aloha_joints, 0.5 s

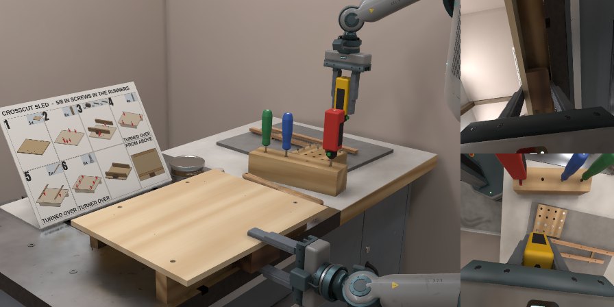R joints 58 105 -86 108 -89 61 -58, 306 -678 184, 2 2 -100, 87 -50 0, 42. L joints -23 -8 -12 97 -69 25 145, 464 -28 42, 85 -53 0, 0 0 -100, 60. Torso joints 912. Base. Camera 310 1064 624, 18 -93 -32, -98 -19 1
[-0.407, -0.133, -0.204, 1.701, -1.212, 0.437, 2.533, 0.47, 1.008, 1.838, -1.496, 1.877, -1.551, 1.061, -1.013, 0.33, 0.912, 0.000, 0.000, 0.000]

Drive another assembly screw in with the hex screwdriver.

[-0.405, -0.131, -0.210, 1.703, -1.217, 0.432, 2.538, 0.16, 1.000, 1.827, -1.511, 1.865, -1.553, 1.042, -1.016, 0.25, 0.911, 0.000, 0.000, 0.000]
